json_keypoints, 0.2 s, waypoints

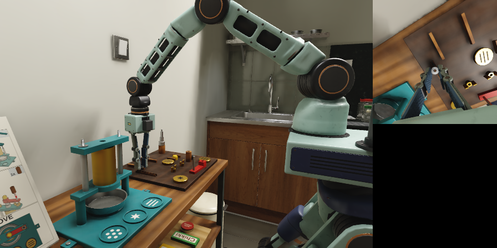R 590 90 54, 0 0 -100, -21 -98 0, 20. Base. Camera 78 727 339, 45 -88 -17, -89 -46 1
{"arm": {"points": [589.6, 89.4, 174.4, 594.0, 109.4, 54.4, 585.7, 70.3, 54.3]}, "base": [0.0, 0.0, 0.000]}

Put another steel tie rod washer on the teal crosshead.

{"arm": {"points": [582.1, 111.1, 254.2, 584.4, 121.1, 134.3, 580.3, 101.6, 134.2]}, "base": [-0.1, -0.2, 0.000]}
